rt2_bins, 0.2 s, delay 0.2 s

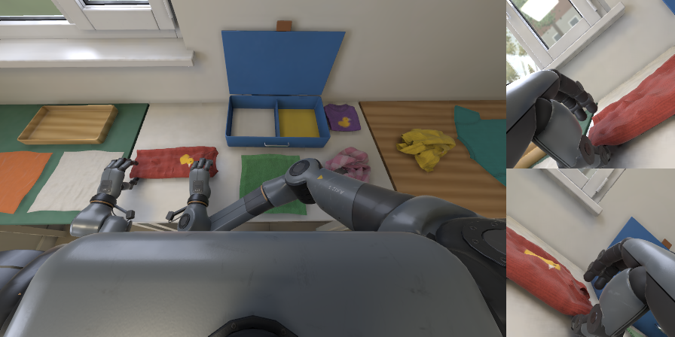R 399 192 37, 67 0 -74, 74 1 67, 46, tips 17 15 123, 26 78 125, 6 78 125, -15 78 121. L 400 462 36, 67 2 -75, -75 -1 -67, 46, tips 17 -15 123, 26 -78 125, 6 -78 125, -15 -78 121. Base. Head 0 63. Camera 113 0 625, 45 0 -89, 0 -100 0

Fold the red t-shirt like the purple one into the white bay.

0 128 128 129 128 128 128 133 128 129 128 128 128 128 128 128 128 128 128 128 128 128 129 128 128 128 132 128 126 128 128 128 128 128 128 128 128 128 128 128 128 128 128 128
